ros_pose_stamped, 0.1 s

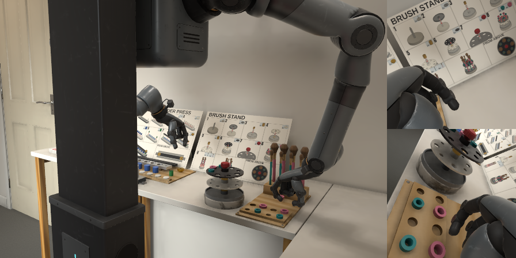R 433 -236 846, 1 3 -100, 27 96 3, 19, tips 17 22 108, 26 70 109, 6 44 74, -13 40 67. L 417 209 975, 0 -26 -97, -99 -10 2, 20, tips 17 -21 123, 26 -71 124, 6 -44 75, -13 -40 67. Base. Camera -528 -605 1250, 77 61 -17, 62 -78 1
right_pose: {position: {x: 0.4326, y: -0.2362, z: 0.8457}, orientation: {x: 0.139, y: 0.990, z: 0.017, w: 0.002}}
right_gripper: {position: 0.0185}
right_thumb: {thumb_x: 0.0171, thumb_y: 0.0220, thumb_z: 0.1076}
right_index: {index_x: 0.0261, index_y: 0.0704, index_z: 0.1088}
right_middle: {middle_x: 0.0056, middle_y: 0.0437, middle_z: 0.0745}
right_ring: {ring_x: -0.0131, ring_y: 0.0405, ring_z: 0.0667}
left_pose: {position: {x: 0.4170, y: 0.2091, z: 0.9755}, orientation: {x: 0.736, y: -0.664, z: 0.088, w: 0.096}}
left_gripper: {position: 0.0202}
left_thumb: {thumb_x: 0.0172, thumb_y: -0.0208, thumb_z: 0.1233}
left_index: {index_x: 0.0257, index_y: -0.0710, index_z: 0.1244}
left_middle: {middle_x: 0.0056, middle_y: -0.0440, middle_z: 0.0748}
left_ring: {ring_x: -0.0131, ring_y: -0.0402, ring_z: 0.0668}
base: {forward: 0.0000, left: 0.0000, turn_left: 0.000}

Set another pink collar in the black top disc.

right_pose: {position: {x: 0.4310, y: -0.2335, z: 0.8396}, orientation: {x: 0.139, y: 0.990, z: 0.016, w: 0.002}}
right_gripper: {position: 0.0189}
right_thumb: {thumb_x: 0.0172, thumb_y: 0.0220, thumb_z: 0.1076}
right_index: {index_x: 0.0265, index_y: 0.0704, index_z: 0.1087}
right_middle: {middle_x: 0.0056, middle_y: 0.0438, middle_z: 0.0743}
right_ring: {ring_x: -0.0133, ring_y: 0.0403, ring_z: 0.0660}
left_pose: {position: {x: 0.4171, y: 0.2091, z: 0.9754}, orientation: {x: 0.736, y: -0.664, z: 0.089, w: 0.096}}
left_thumb: {thumb_x: 0.0171, thumb_y: -0.0201, thumb_z: 0.1231}
left_index: {index_x: 0.0255, index_y: -0.0704, index_z: 0.1243}
left_middle: {middle_x: 0.0056, middle_y: -0.0440, middle_z: 0.0740}
left_ring: {ring_x: -0.0131, ring_y: -0.0402, ring_z: 0.0669}
